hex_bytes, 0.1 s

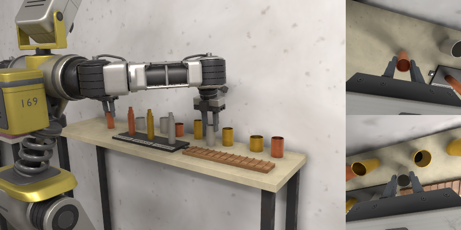R 132 322 1164, 6 99 8, 78 0 -62, 34. L -314 323 1480, 7 99 8, 78 0 -62, 34. Base. Camera 393, -1 22 97, 100 4 0

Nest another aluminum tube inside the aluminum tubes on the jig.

80E80177E800800800C8080E7FF77C800800800C85800800800
